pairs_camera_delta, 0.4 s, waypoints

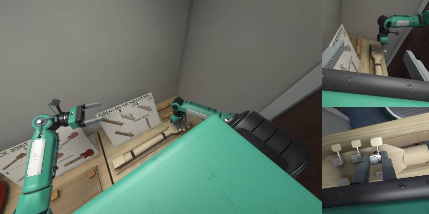R 138 147 827, 13 80 59, -86 39 -33, 21. L -318 22 555, 89 -24 38, 44 61 -66, 110. Base. Camera 1703, 0 -62 -78

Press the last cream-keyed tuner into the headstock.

R: position x=+0 y=+4 z=+3 rotation rx=+0.2 ry=-0.9 rz=-1.2 grip=-21 | L: position x=+0 y=+0 z=+1 rotation rx=-0.1 ry=+0.0 rz=+0.0 | base forward=+0 left=+0 turn_left=+0.0
